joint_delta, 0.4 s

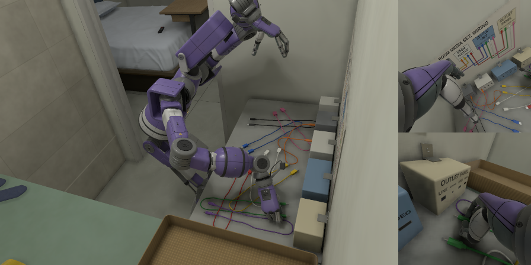R joints 114 61 -102 89 42 -71 128, 606 -432 -4, 34 7 -94, 22 -98 0, 0, tips 18 39 105, 18 63 105, 6 43 73, -10 40 65. L joints 158 2 -62 65 77 -115 61, 481 -54 482, 0 0 -100, -100 0 0, 96, tips 15 12 123, 21 -106 124, 4 -106 125, -13 -107 122. Torso joints 353. Base. Camera 724 -1151 1015, -38 69 -62, 91 38 -15

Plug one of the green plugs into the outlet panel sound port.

R503501503503506495494500t501504497i501494499m500500495r500501495 B500500500
